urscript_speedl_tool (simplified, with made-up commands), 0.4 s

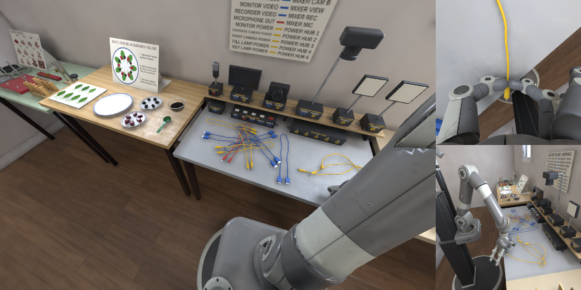R 530 694 199, 2 100 -5, 33 -5 -94, 0, tips 0 -13 158, 30 121 160, 0 9 160, -30 123 158. Base. Head 16 52. Camera 700, 0 79 62, 100 0 0

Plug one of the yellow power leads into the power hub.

speedl(in_tool([0.001, 0.004, -0.063, 0.00, 0.00, 0.00]), a=5)
rq_move(255)
set_thumb([0.000, 0.003, -0.002])
set_index([0.000, -0.004, 0.005])
set_middle([0.000, -0.005, -0.003])
set_ring([0.000, -0.015, 0.012])
set_base([0.000, 0.000, 0.000])
set_head([0.00, 0.00])
